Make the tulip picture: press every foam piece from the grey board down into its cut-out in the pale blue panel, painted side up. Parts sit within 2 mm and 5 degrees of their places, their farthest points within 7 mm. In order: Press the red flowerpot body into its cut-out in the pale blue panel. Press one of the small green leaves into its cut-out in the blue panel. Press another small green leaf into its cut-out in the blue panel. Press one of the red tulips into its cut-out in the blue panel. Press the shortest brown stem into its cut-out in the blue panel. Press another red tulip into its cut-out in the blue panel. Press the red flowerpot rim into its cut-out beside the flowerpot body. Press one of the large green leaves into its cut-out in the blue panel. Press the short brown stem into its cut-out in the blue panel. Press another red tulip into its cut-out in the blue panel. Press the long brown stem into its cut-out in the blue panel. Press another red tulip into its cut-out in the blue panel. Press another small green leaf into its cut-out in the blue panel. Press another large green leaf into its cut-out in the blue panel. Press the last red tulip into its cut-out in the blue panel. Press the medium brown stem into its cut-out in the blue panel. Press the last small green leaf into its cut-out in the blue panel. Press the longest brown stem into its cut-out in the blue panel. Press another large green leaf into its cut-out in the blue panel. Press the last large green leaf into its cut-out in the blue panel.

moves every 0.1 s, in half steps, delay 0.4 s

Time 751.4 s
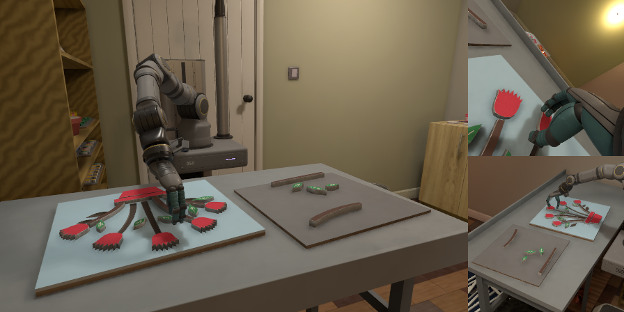C514 R476569393501600500547500412034t513515605i518561605m504561606e444491485

R654494534
R654494534500496502500
R654492534500496502500
R654492536500494500500
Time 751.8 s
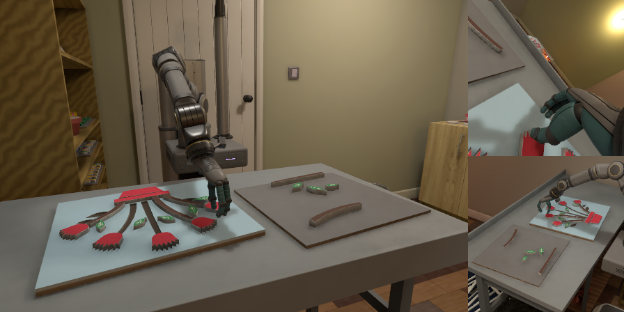C514 R500568399500600500549500413029t513518604i518559605m504560605e458486485

R654494536
R654498536500494500500
R652502536
R646514532500496500500
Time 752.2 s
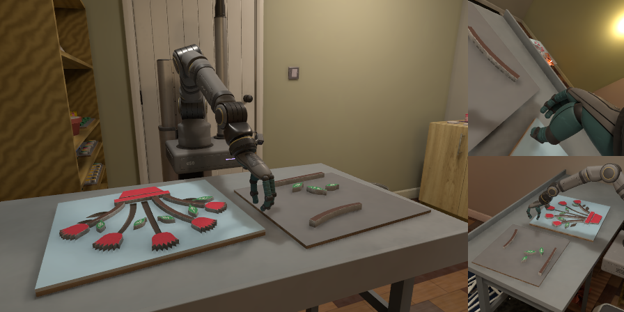C514 R524567404500600500551500414028t513519605i518560605m504560606e473485486

R633524530500496500500e577556504
R605530524
R574530517
R543522511
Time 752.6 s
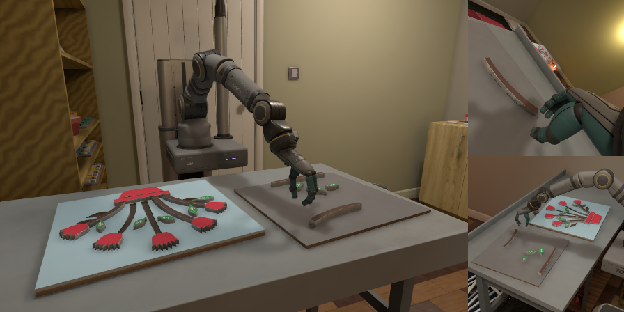C514 R548568409500600500553501415028t513519605i518560605m504560606e488490488

hold
hold
hold
hold
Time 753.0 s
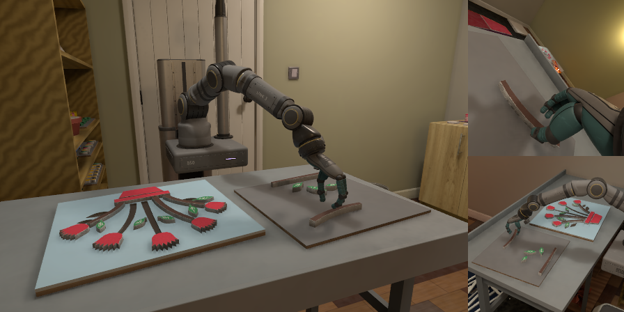C514 R562572413499600501554501416028t513519605i518560605m504560606e496498488

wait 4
R498496500
hold
hold
hold
R496506497500498500500t499504500i500497500m500496500
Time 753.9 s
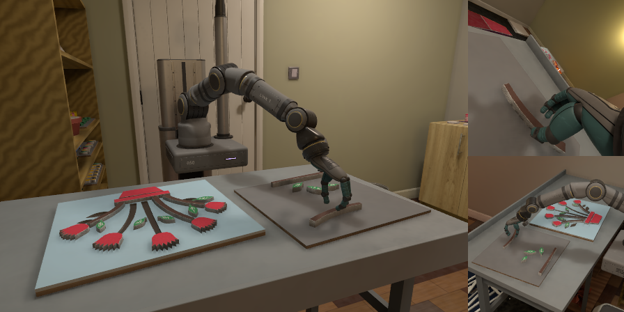C514 R563573413500600500554501416028t513519605i518560605m504560606e497499488

R496514497500496500500t499506500i500492500m500494500
R496522497t500506500i500495500m500494500
R498526498t500505500i500495500m500494500
R498524500t500504500i500497500m500497500
R498518500t500503499m500498499
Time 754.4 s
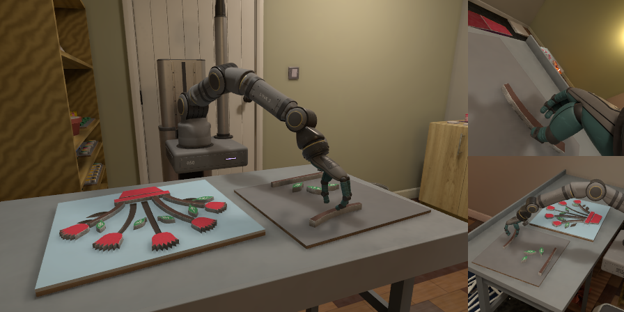C514 R563573413499600500555501416025t513521605i518558605m504558606e497499487

Rt500503500i500498500m500498500
R498504500t500503499i500498499m500498499
Rt500503499
Rt500504499i500498499
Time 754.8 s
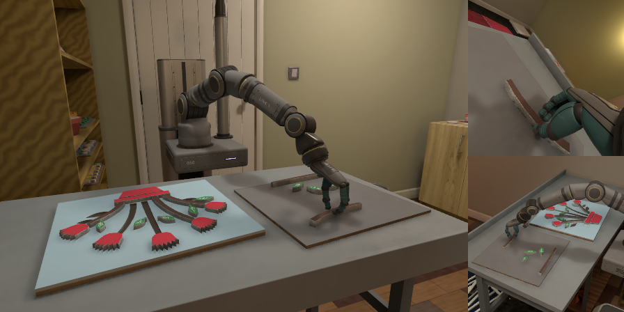C514 R563577413499600500556501417013t513526605i518552605m504552606e497501487

hold
hold
R498484500
R496466499
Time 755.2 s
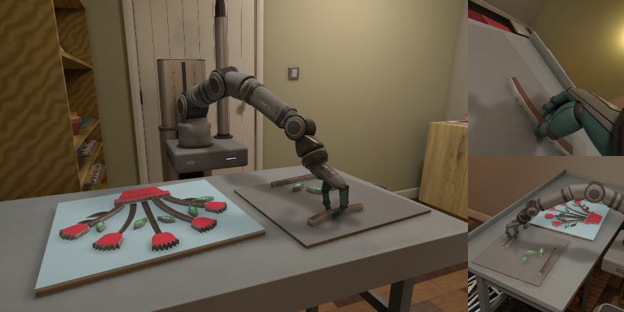C514 R563578413499600500556501417011t513528605i518551605m504551605e497501487

R480444500498510498500
R459432500498522500500
R433440500500536500500
R408454499500544500500
R392472500500550500500
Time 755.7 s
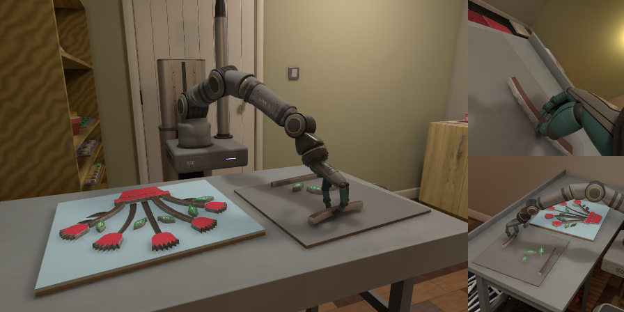C514 R562574412500600500555500417010t513528605i518551605m504551605e496499487

R382484500500552500500
R382492500500552500500
R380496499500552500500
R380498499500552500500
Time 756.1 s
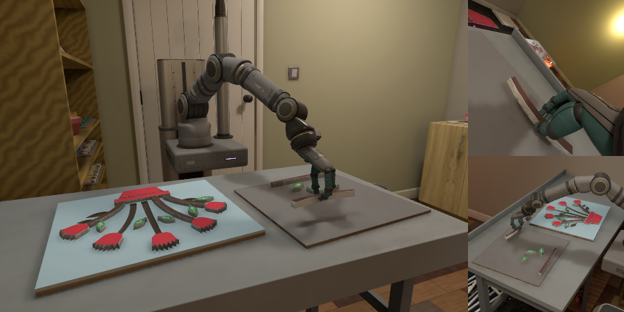C514 R550566412500600500537500407010t513528605i518551605m504551605e494487493

R379498501500552500500
R379498501500552500500
R382498500500554500500
R382500500502554502500
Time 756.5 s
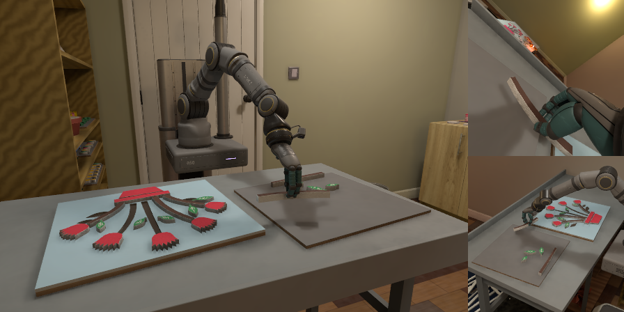C514 R532565412500600500510500400010t513528605i518551605m504551605e494480499

R382500500502552502500
R382498500500552502500
R380498499500552500500e488494500
R382498500500552500500e485496495
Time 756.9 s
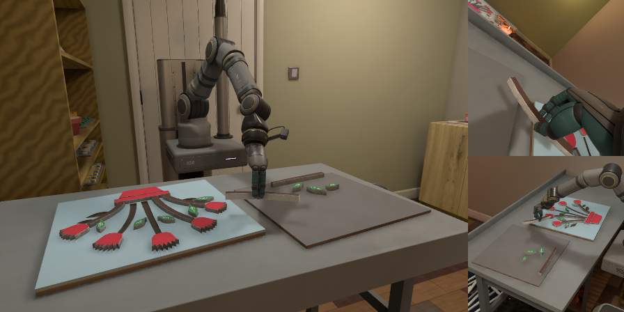C514 R513565413501600500481500402010t513528605i518551605m504551605e494477502

R382500500500552500500
R380500499500552502500
R381500502500552502500
R382500500500552500500
